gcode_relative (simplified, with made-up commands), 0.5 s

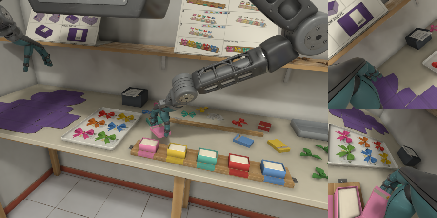R 150 -115 77, 0 -1 -100, 58 81 0, 65, tips 15 7 125, 24 87 126, 7 87 125, -11 43 55. L 145 475 248, 1 -1 -100, -100 2 -1, 96, tips 15 12 123, 21 -106 124, 4 -106 125, -13 -107 122. Base. Camera -491 -363 476, 85 32 -41, 37 -93 5

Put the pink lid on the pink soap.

T1 G91 G1 X-13.1 Y5.2 Z-1.5 A-0.2 B-0.3 C10.2 S50.4
